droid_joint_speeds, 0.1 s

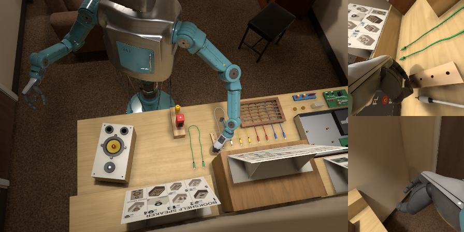R joints 3 33 18 116 37 -63 63, 498 -391 1127, 55 54 -64, 70 -71 0, 20, tips 15 22 124, 16 71 125, 6 43 74. L joints 4 60 -29 55 128 -26 -98, 361 584 830, 13 23 -97, -87 49 0, 0, tips 18 -35 106, 19 -53 107, 7 -45 64. Torso joints 459. Base. Camera 805 370 2238, -38 -7 -92, -28 96 4

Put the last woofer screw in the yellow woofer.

[0.00, 0.00, 0.01, 0.00, 0.01, 0.00, 0.00, 0.79, 0.000, 0.000, 0.000, 0.000, 0.000, 0.000, 0.000, 0.000, 0.000, -0.11, 0.51, -0.42, 0.93, -0.25, 0.60, 0.91, 1.00, -0.005, -0.012, 0.003, 0.002, 0.014, 0.005, 0.000, 0.000, 0.000, 0.000, 0.000, 0.000, 0.00]
